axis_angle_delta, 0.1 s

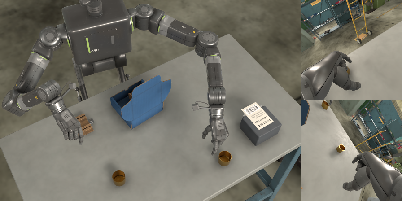R 501 -235 187, 16 -13 -98, 86 51 7, 49, tips 15 3 125, 15 90 125, 6 44 74, -10 40 66, -21 40 59. L 668 304 96, 3 -27 -96, -100 -6 -1, 49, tips 15 -3 125, 15 -90 126, 7 -44 74, -10 -40 66, -21 -39 59. Base. Camera 1422 -183 1634, -56 17 -81, 31 95 -1

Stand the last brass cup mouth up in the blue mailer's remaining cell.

right position: 3.9 3.2 -2.3; rotation: 0.76 0.32 -0.56 9.0; thumb: -0.1 -0.1 0.0; index: 0.0 0.0 0.0; middle: 0.0 0.0 0.0; ring: 0.0 0.0 -0.1; little: -0.1 0.0 -0.1
left position: 3.0 3.5 -0.6; rotation: -0.07 0.04 1.00 7.3; gripper: 4.9; index: 0.0 0.0 0.0; middle: 0.0 0.0 -0.1; ring: 0.0 0.0 0.0; little: 0.0 0.0 0.0
base: 0.0 0.0 0.0
